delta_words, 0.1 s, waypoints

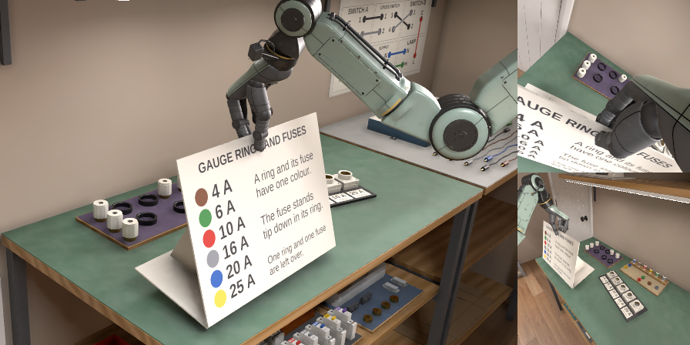R 25 429 1182, 17 97 -18, -66 25 71, 0, tips 16 47 148, 29 60 150, 7 64 149, -13 52 68. Base. Camera 723, 3 38 92, 100 -8 0

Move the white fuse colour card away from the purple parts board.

R left 7 up 7 near 14 cw 1 open 1t509535484i496481490m500485492r500499500 B499500500
